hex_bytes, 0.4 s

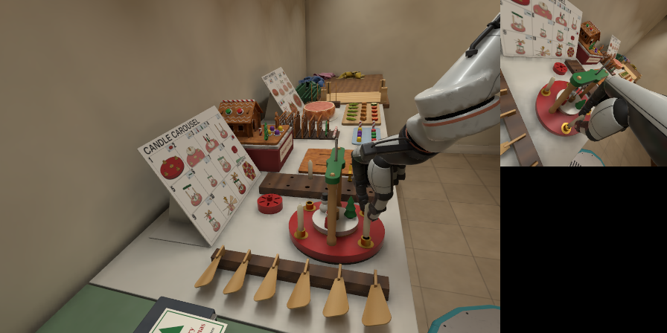R 217 360 540, -1 100 8, -17 -8 98, 1, tips 21 50 177, 23 81 178, 9 64 89, -14 61 79, -31 60 72. Base. Camera 485, -4 41 91, 100 10 0

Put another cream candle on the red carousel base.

7FC7F984A800800800FFF800800800800800800800800800800800800800800800800800800
